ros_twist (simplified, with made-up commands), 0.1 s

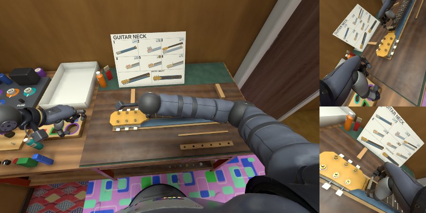R 493 -12 951, 0 1 -100, 100 -7 0, 24, tips 15 20 124, 15 73 126, 6 45 63, -10 42 56, -22 41 51. L 435 284 993, 0 1 -100, -77 63 1, 37, tips 15 -11 113, 15 -82 113, 7 -44 74, -10 -40 66, -22 -39 60. Base. Head -9 54. Camera 122 -11 1492, 58 -9 -81, -16 -99 0

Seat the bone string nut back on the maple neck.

right_twist: {linear: {x: 0.000, y: 0.002, z: -0.048}, angular: {x: 0.00, y: 0.00, z: 0.00}}
right_gripper: {position: 0.009}
right_thumb: {thumb_x: 0.008, thumb_y: 0.060, thumb_z: -0.010}
right_index: {index_x: 0.007, index_y: -0.067, index_z: -0.011}
right_middle: {middle_x: 0.000, middle_y: 0.000, middle_z: 0.000}
right_ring: {ring_x: 0.001, ring_y: -0.003, ring_z: 0.014}
right_little: {little_x: 0.000, little_y: 0.000, little_z: 0.000}
left_twist: {linear: {x: 0.000, y: 0.000, z: 0.000}, angular: {x: 0.00, y: 0.00, z: 0.00}}
left_gripper: {position: 0.036}
left_thumb: {thumb_x: 0.000, thumb_y: 0.000, thumb_z: 0.000}
left_index: {index_x: 0.000, index_y: 0.000, index_z: 0.000}
left_middle: {middle_x: 0.000, middle_y: 0.000, middle_z: 0.000}
left_ring: {ring_x: 0.000, ring_y: 0.000, ring_z: 0.000}
left_little: {little_x: 0.000, little_y: 0.000, little_z: 0.000}
cmd_vel: {linear: {x: 0.000, y: 0.000}, angular: {z: 0.00}}
head: {pan: 0.00, tilt: 0.00}
